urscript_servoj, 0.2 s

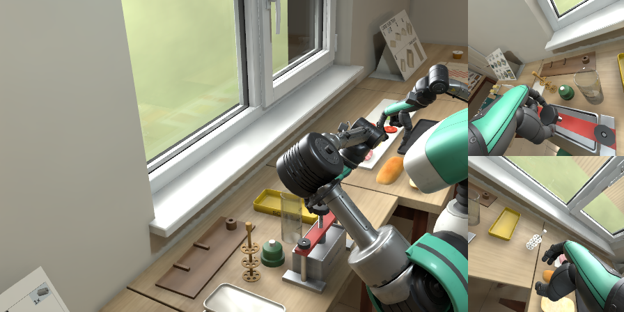R joints 152 87 -106 123 -90 88 -144, 435 -323 235, -1 1 -100, 100 1 -1, 44, tips 15 18 124, 23 76 125, 6 77 125, -10 40 66, -22 39 60. L joints 146 12 -109 106 108 -102 137, 425 25 177, -1 1 -100, -54 -84 0, 23, tips 15 -22 124, 16 -73 125, 6 -45 63, -10 -43 56, -22 -42 51. Torso joints 191. Base. Camera -250 908 897, 66 -59 -46, -69 -72 -6
servoj([2.6517, 1.5114, -1.8541, 2.1502, -1.5645, 1.5346, -2.5076]) # right
rq_move(139) # right
set_thumb([0.015, 0.018, 0.124]) # right
set_index([0.023, 0.076, 0.125]) # right
set_middle([0.006, 0.077, 0.125]) # right
set_ring([-0.010, 0.040, 0.066]) # right
set_little([-0.022, 0.039, 0.060]) # right
servoj([2.5544, 0.2120, -1.9092, 1.8438, 1.8774, -1.7777, 2.3979]) # left
rq_move(195) # left
set_thumb([0.015, -0.022, 0.124]) # left
set_index([0.016, -0.073, 0.125]) # left
set_middle([0.006, -0.045, 0.063]) # left
set_ring([-0.010, -0.043, 0.056]) # left
set_little([-0.022, -0.042, 0.051]) # left
set_torso([0.191])
set_base([0.000, 0.000, 0.0000])

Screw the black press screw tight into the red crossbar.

servoj([2.6525, 1.5110, -1.8534, 2.1518, -1.5641, 1.5358, -2.5059]) # right
rq_move(140) # right
set_index([0.024, 0.075, 0.125]) # right
set_middle([0.006, 0.076, 0.125]) # right
set_little([-0.021, 0.039, 0.059]) # right
servoj([2.5534, 0.2832, -1.8821, 1.9429, 1.7777, -1.7071, 2.2477]) # left
rq_move(235) # left
set_thumb([0.015, -0.042, 0.118]) # left
set_index([0.017, -0.051, 0.119]) # left
set_ring([-0.010, -0.042, 0.056]) # left
set_little([-0.021, -0.042, 0.051]) # left
set_base([0.000, 0.000, -0.0002])
